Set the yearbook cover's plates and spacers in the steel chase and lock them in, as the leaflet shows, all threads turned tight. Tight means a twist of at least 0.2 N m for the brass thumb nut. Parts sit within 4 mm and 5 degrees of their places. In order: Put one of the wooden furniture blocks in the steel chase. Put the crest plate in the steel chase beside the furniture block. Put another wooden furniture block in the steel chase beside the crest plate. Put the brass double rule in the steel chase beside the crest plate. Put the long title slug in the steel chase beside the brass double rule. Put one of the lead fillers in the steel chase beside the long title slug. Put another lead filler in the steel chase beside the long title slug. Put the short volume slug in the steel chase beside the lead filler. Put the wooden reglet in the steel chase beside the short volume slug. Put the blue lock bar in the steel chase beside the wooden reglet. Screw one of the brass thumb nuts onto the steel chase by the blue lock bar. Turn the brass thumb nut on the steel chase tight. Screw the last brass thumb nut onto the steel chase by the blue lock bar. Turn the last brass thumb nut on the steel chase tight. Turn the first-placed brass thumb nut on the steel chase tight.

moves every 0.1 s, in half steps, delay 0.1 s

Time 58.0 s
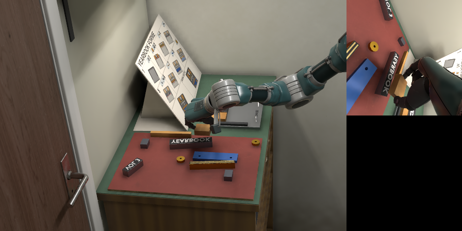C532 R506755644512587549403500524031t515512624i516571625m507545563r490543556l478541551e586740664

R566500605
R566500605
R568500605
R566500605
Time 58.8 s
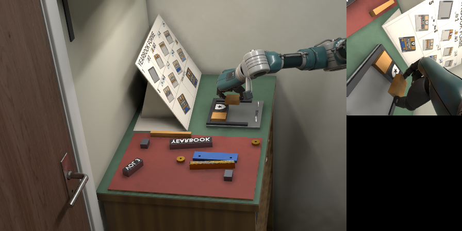C532 R533757689513587548403501525031t516512624i516571625m507545563r490543556l478541551e625724694

R521524533
R512524517
hold
hold
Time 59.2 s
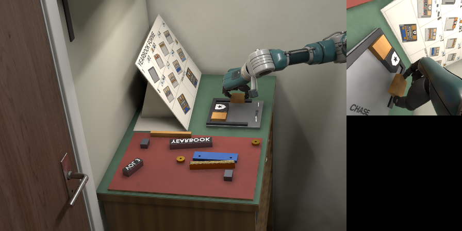C532 R536761694513587548403501525031t516512624i516571625m507545563r490543556l478541551e631722696

hold
R499504501503500500500
R499510504503502500500
R500516503
R500518500500502500500
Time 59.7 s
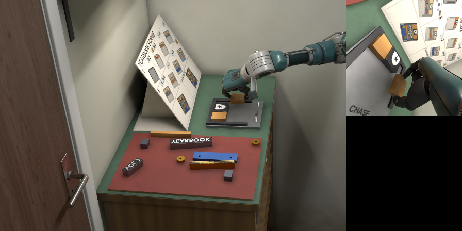C532 R536762695514586549403501526031t516512624i516571625m507545563r490543556l478541551e630723695

R501520499
R500518500
R499512504
R496504507
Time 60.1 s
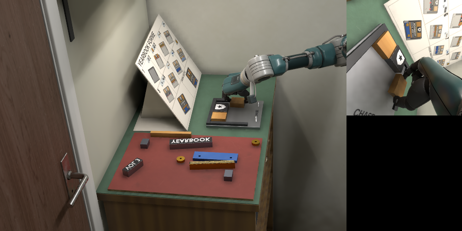C532 R535767695514586549404501526031t516512624i516571625m507545563r490543556l478541551e630725694

R492500506
R486498503
R477498504500496500500
R468498505501490501500
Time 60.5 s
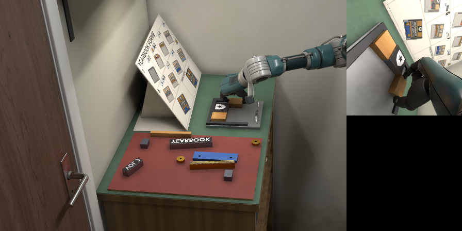C532 R533767697514586549403501526031t516512624i516571625m507545563r490543556l478541551e628726694

R463500507501490501500
R463498504500492500500
R468498502
R476498502
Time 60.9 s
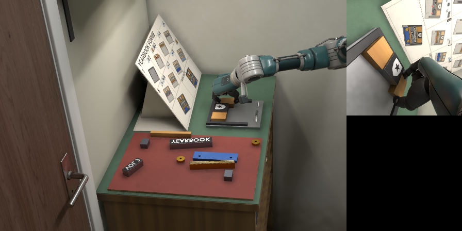C532 R524767698511586550402501520031t516512624i516571625m507545563r490543556l478541551e622727693

R487498499
Rt500523497i502481495
R501498499
hold
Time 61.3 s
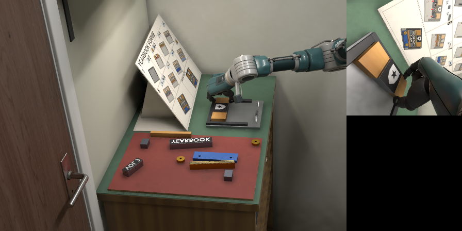C532 R522767698511586550402501519031t516511625i516571625m507545563r490543556l478541551e621727692

R501498499
hold
hold
R500500500
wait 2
R501500499t501517498i502485496
Rt500506500i500495499
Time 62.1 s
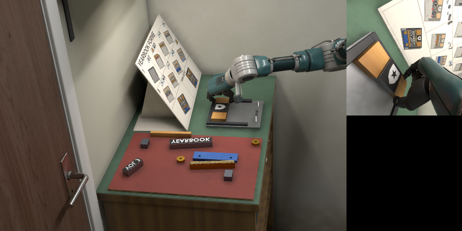C532 R522767699511586550402501520031t516511625i515570625m507545563r490543556l478541551e621728692

Rt500499500i500501500
R501496499t500499500i500501500
R501480499t500499500i500502500
R501464496500498500500t500498500i500502500
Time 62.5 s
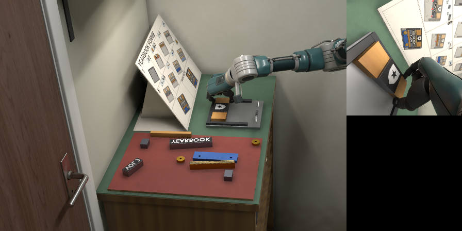C532 R522766699511586550402501519035t516509625i515573625m507545563r490543556l478541551e621727692

R501454484500492500500t500495500i500507500m500499502r500499502l500499501e499476516
R499456466500484500500t500498500i500510500m500499505r500497503l501497503
R497470442500472500500t500501500m500498507r500498506l500499504
R495488421499458501500t500504500m500499507l501499503
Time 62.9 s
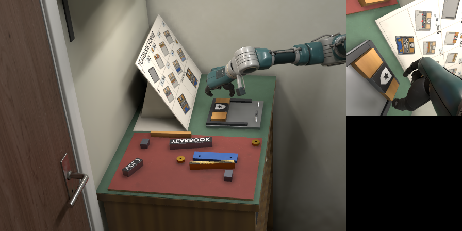C532 R521758692505586551400501508041t516506625i515582625m507544568r490540559l478539553e620723695

R495498400497446500500t499504500m500500505r500500503l501500505
R494498384499438499500m500501503r500500502
R490498376499434499500m500500502r500500502l500500503
R489498374497432500500r500500502l500500502
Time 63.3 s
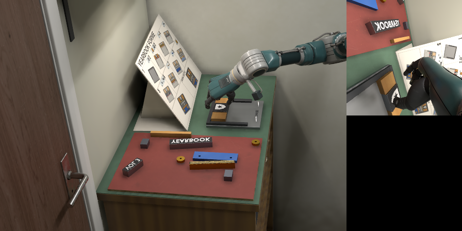C532 R518757669483586548406501465038t515510625i515583625m507544573r490540563l479539558e620722695

R490500376496430499500r500500502
R489498377496430499500r500500502
R489498377497432497500
R489498377499432499500
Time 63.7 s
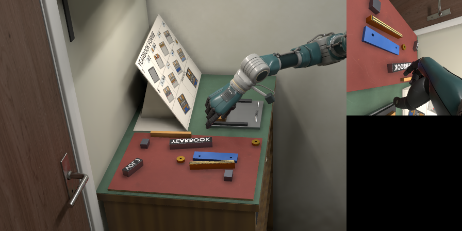C532 R515757642463587533436501424038t515510625i515583625m507543574r490540566l479539559e613723694

R488498379499432499500
R488498382497434497500
R488500396497440497500
R490502414499450499500
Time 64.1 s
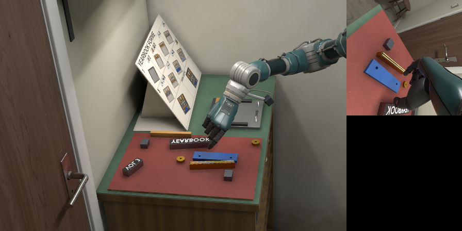C532 R512757617454588512478502402038t515510625i515583625m507543574r490540566l479539560e599726687

R494510439499466499500
R499518460499480499500
R501514479497490500500
hold
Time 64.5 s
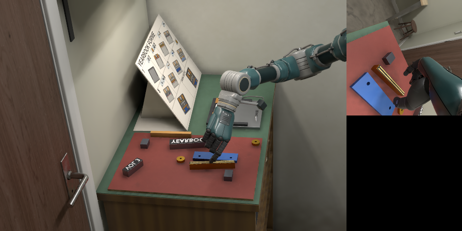C532 R510759608453588503496501400038t515510625i515583625m507543574r490540566l479539560e593728683

hold
hold
R501504499t501504500i500495500
R501508499
R503510497t500504500i500495500
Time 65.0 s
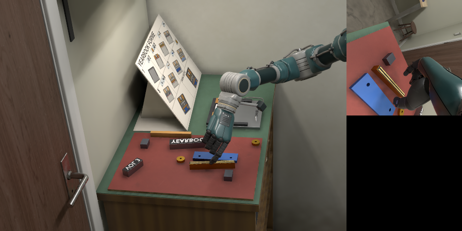C532 R511760608453588503496501400035t515512625i515580625m507543574r490540566l479539560e594728682

R501510496t500504500i500495500
R501512496i500495500
R501510499t500504500i500495500
R501510499t500504500i500495500
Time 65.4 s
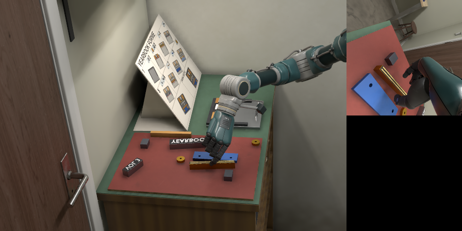C532 R510763607453588503496501400027t515516625i515574625m507543574r490540566l479539560e594729682

R503510497t500505500i500495500
R503510497t500505500i500495500
R501510499t500505500i500495500
R501510499t500505500i500495500
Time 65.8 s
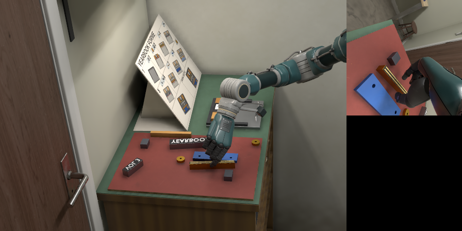C532 R510765607453588503496501400018t515522625i515568625m507543574r490540566l479539560e595730682

R501510499t500505500i500495500
R501508499t500505500i500495500
R503508497t500506500i501495500
Rt500506500i501494500
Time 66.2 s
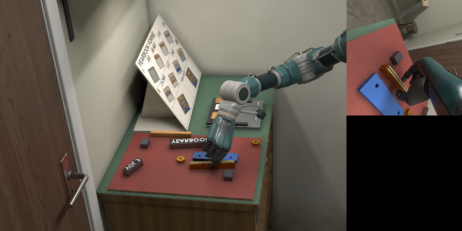C532 R510767607453588503496501400009t515528625i515562626m507543574r490540566l479539559e595730681

Rt500506500i501494500
Rt500506500i500499500
hold
Rt501516494i503482493m500500499r500500499l500500499
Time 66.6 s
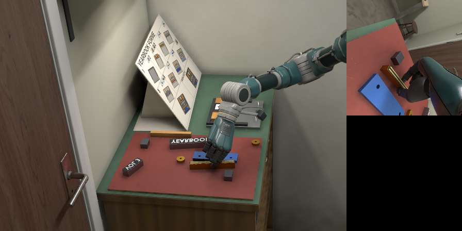C532 R511768607453588503496501400002t515534625i516559626m507543574r490540566l479539559e595731681

R501500499t503530486i506467484m500500497r500500497l501500497
Rt505540477i508458473
R501500499i508459474m500500497r500500497l501501497
Rm500500497r500500497
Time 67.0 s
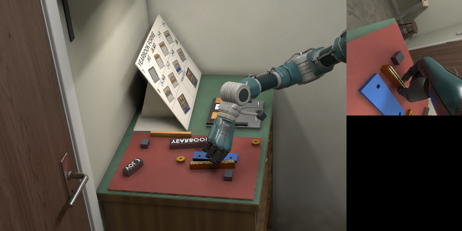C532 R510768607453588502496501400000t515536624i516557626m507543571r490540563l479539556e595731681

R501496499m500500497l500500498
R501488499m500500497r500500497l500500498
R501470499
R503454500501502501500i509458473m500500497r500501497l500501498
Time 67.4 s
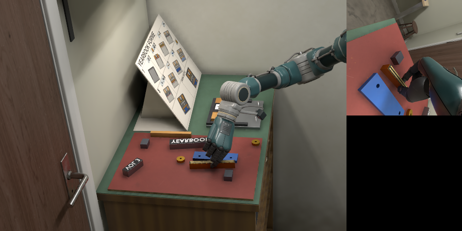C532 R510765607453588503496501400000t515537624i516558626m507543567r490540559l479540554e595730682

R507440512501512501500
R515440531501524501500m500500497l500501498
R522458556500538503500m500501498r500501499
R528484576500552503500
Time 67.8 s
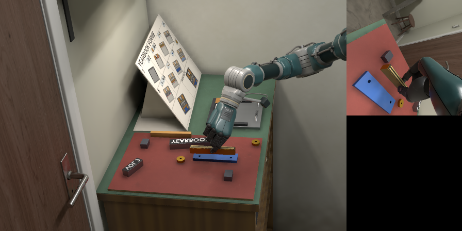C532 R513755615453588511479501402000t515537624i516558626m507544564r490541557l478541552e599725687

R531494595501564501500e573488536
R533496605503572503500m500501499r499501499l500501499
R535496609503576503500
R533496611504576504500
